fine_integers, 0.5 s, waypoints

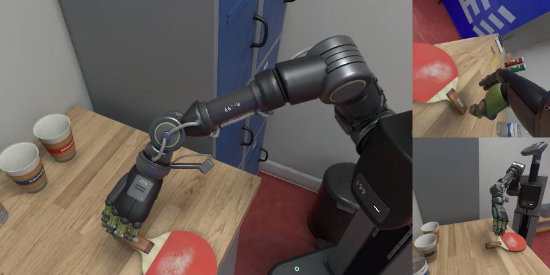R 614 -90 114, 24 -21 -95, 65 76 0, 51, tips 16 17 113, 25 84 114, 6 84 114, -11 85 111, -28 84 97. Camera 585 296 758, -20 -64 -74, -95 31 -1
61431,-8961,11435,9882,26507,-1661,5113,1578,1660,11330,2467,8368,11352,646,8419,11422,-1133,8468,11132,-2837,8426,9684

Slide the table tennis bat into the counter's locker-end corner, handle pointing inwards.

61529,-9228,1871,9882,26511,-1661,5096,1582,1646,11331,2465,8421,11379,644,8437,11424,-1133,8477,11139,-2841,8409,9688
